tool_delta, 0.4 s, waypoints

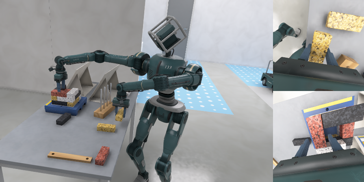R -506 610 1478, -1 100 0, 12 0 99, 63. L -55 717 1334, 0 100 -1, -99 0 16, 45. Base. Camera 794, 3 37 93, 100 -8 0

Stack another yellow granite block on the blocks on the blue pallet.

R500501401501501500500 L623430459500499507490 B500500500
